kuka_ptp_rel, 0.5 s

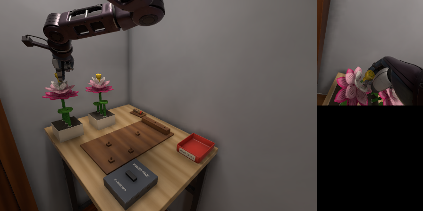R joints 78 35 -107 121 28 -58 82, 442 9 249, 2 11 -99, 89 46 7, 3, tips 12 32 103, 19 51 105, 5 43 103, -8 36 47, -18 35 43. Torso joints 824. Base. Camera -127 -368 402, 92 0 -38, 3 -100 7

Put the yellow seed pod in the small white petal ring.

PTP_REL {A1 -0.65, A2 -0.11, A3 -0.08, A4 -0.43, A5 -0.68, A6 0.22, A7 0.06}
GRIP(0.2)
